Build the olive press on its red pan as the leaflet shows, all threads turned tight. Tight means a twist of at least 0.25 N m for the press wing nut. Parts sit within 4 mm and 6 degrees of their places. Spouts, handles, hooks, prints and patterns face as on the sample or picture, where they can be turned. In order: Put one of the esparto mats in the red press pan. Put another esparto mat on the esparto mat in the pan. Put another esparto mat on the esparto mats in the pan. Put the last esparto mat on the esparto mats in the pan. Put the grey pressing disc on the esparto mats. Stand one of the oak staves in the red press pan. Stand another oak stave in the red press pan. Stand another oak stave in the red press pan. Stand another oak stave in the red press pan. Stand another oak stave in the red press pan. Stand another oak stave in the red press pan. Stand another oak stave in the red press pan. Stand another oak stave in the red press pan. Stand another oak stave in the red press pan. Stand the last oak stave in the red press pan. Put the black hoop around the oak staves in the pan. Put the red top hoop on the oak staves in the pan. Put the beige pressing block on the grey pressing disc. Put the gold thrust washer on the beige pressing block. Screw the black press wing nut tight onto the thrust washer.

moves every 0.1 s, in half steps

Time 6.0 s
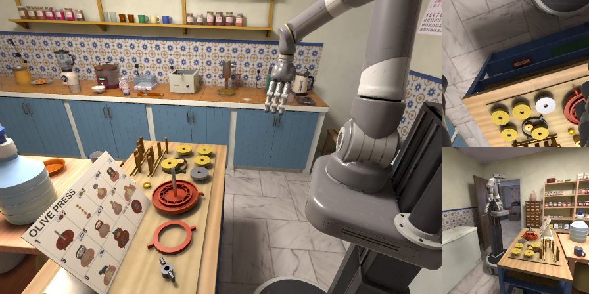C529 R569579496500600500457500410152t500408676i530590678m500590678r470590678e601474410

hold
B500500497
B500500491
B500500481
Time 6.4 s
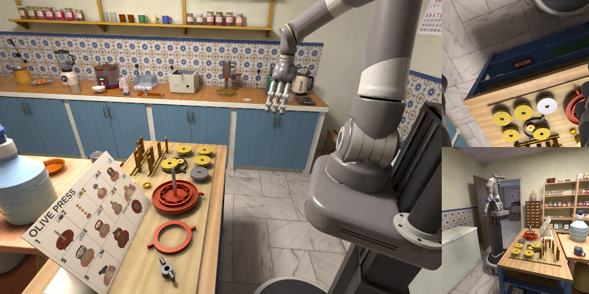C529 R571579497500600500455500410152t500408676i530590678m500590678r470590678e602474410

B500500472
R502500501 B500500463
B500500455
R503500500 B500500448
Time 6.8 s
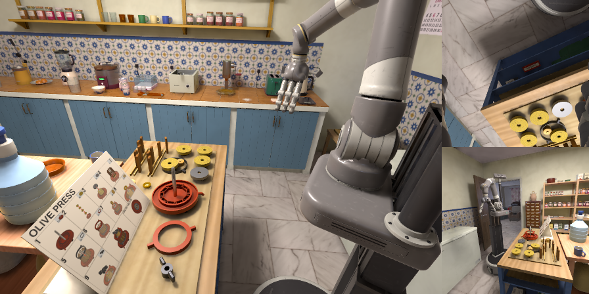C529 R586579501500600500445500417152t500408676i530590678m500590678r470590678e606474411

B500500442
B500500436
B500500430
R502500501 B500500426
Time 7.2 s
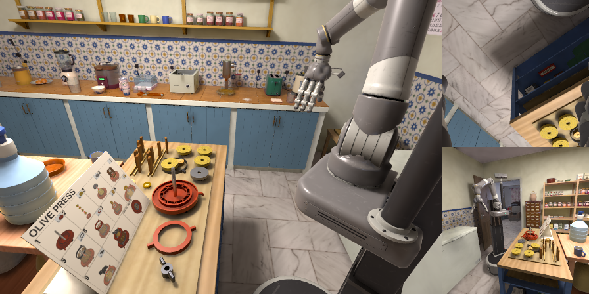C529 R612579503500600500429500430152t500408676i530590678m500590678r470590678e613474411

B500500423
B500500422
B500500421
B500500421
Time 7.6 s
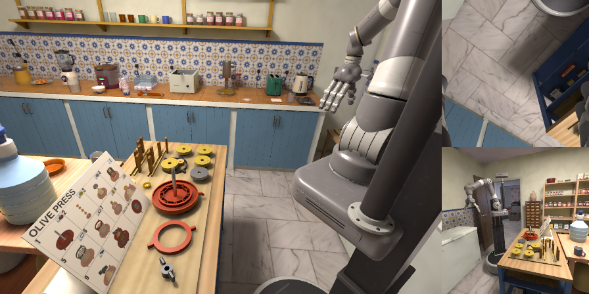C529 R644579500500600500414500449152t500408676i530590678m500590678r470590678e621474410

B500500422
B500500424
B500500428
B500500432
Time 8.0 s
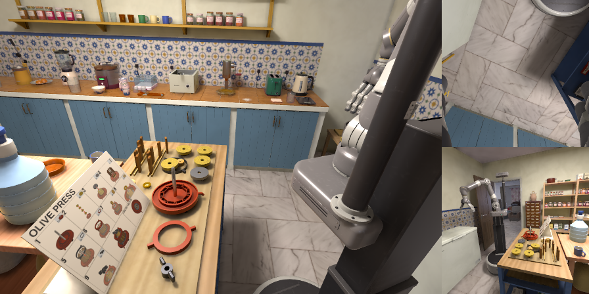C529 R671579489500600500405500470152t500408676i530590678m500590678r470590678e629474407

B500500438
B500500444
B500500451
R497500500 B500500459
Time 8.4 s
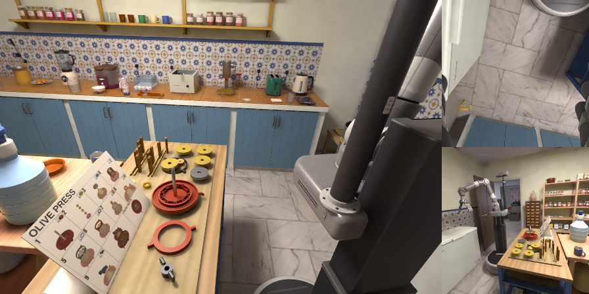C529 R689579477500600500401500487152t500408676i530590678m500590678r470590678e634474403

B500500467
B500500475
B500500484
R499500502
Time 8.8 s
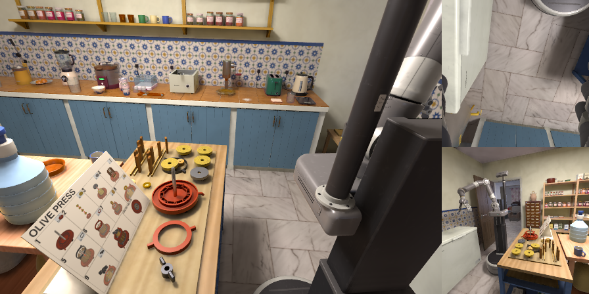C529 R696579472500600500400500493152t500408676i530590678m500590678r470590678e636474401

B505500506
B514500518
B524501531
R497500508 B533501544
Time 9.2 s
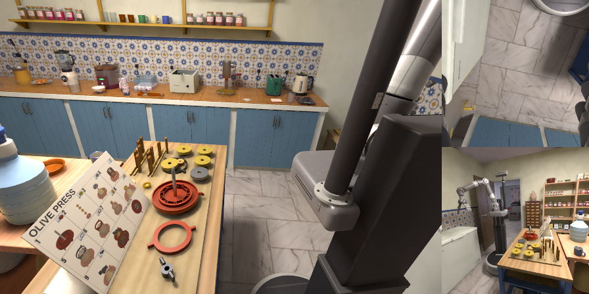C529 R688579485500600500401500486152t500408676i530590678m500590678r470590678e635474408

R496500505 B541502554
B547503562
R496500502 B552503568
B556504570
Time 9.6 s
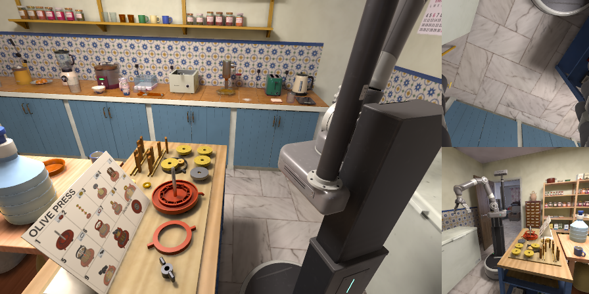C529 R665579515500600500405500470152t500408676i530590678m500590678r470590678e625474432

B557504573
B555504571
B552503567
B548503560
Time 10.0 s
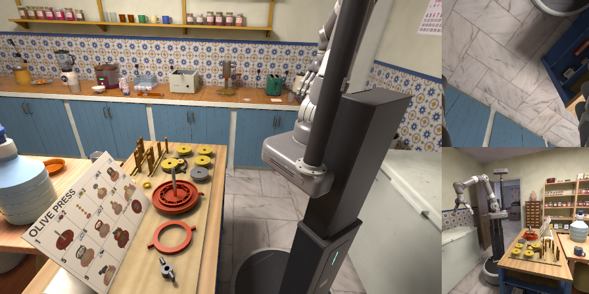C529 R624579551500600500415500447152t500408676i530590678m500590678r470590678e607474458

B542502553
B534502543
B524501531
R505498496 B514501518
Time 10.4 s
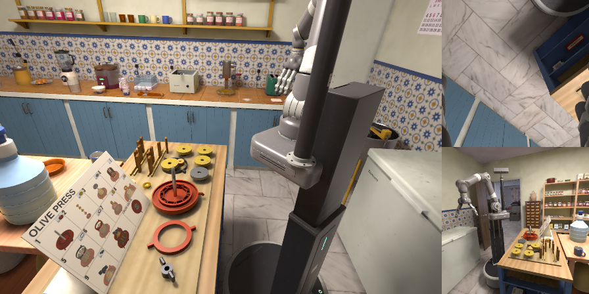C529 R601579565501600500422500438152t500408676i530590678m500590678r470590678e594474472

hold
hold
R504500498
R500500500
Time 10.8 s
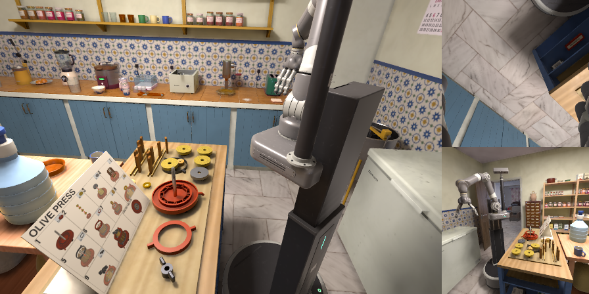C529 R601579565500600500422500437152t500408676i530590678m500590678r470590678e593474473

hold
hold
hold
R500502500
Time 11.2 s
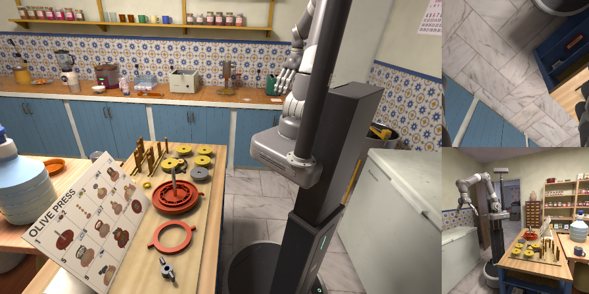C529 R600579565500600500422500437152t500408676i530590678m500590678r470590678e593474473

R500510500e500510500
R500524500e500526500
R500538500e500538500
R500548500e502542501
